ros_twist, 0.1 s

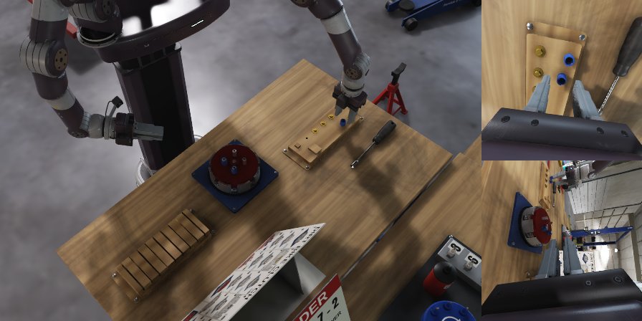R 315 -178 1039, 56 81 -19, 12 15 98, 12. L 509 385 920, -1 0 -100, 98 19 -1, 40. Base. Camera 1194 -457 2173, -48 30 -82, 56 83 -2

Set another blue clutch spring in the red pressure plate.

right_twist: {linear: {x: 0.000, y: 0.000, z: 0.000}, angular: {x: 0.00, y: 0.00, z: 0.00}}
right_gripper: {position: 0.012}
left_twist: {linear: {x: -0.002, y: -0.001, z: -0.028}, angular: {x: 0.00, y: 0.00, z: 0.00}}
left_gripper: {position: 0.040}
cmd_vel: {linear: {x: 0.000, y: 0.000}, angular: {z: 0.00}}
